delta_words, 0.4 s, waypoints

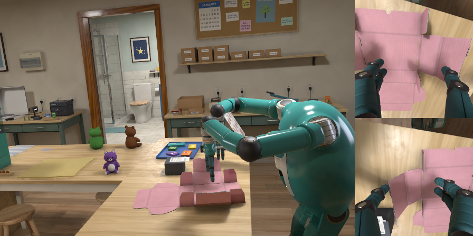R 181 580 1734, -1 100 -3, -1 -3 -100, 95, tips 0 -61 146, 12 51 147, -12 51 147. L 111 582 1480, 1 100 -2, -1 -2 -100, 120, tips 0 69 148, 12 -70 148, -12 -67 149. Base. Camera 732, -2 21 98, 100 8 0

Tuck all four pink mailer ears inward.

R right 16 down 9 near 10 tipleft 2 close 30t500514500i500482500m500482500 L right 1 down 22 away 21 tipaway 0 open 6t500506498i500497499m500492496 B500500500
